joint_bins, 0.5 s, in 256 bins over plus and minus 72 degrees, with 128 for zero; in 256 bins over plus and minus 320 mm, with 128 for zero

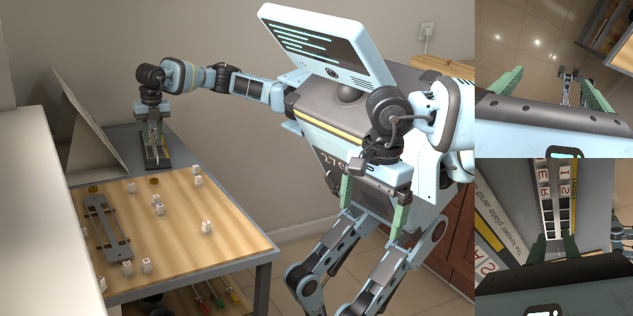R joints 114 82 -68 96 -90 101 -64, 458 -536 78, 2 0 -100, -98 22 -1, 31. L joints 16 127 39 113 128 -90 41, 420 323 229, 0 0 -100, 0 -100 0, 110. Torso joints 290. Base. Camera 1058 786 697, -52 -73 -43, -82 57 3

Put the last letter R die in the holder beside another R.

139 92 119 113 125 131 121 72 129 128 128 127 129 127 128 255 126 128 128 128
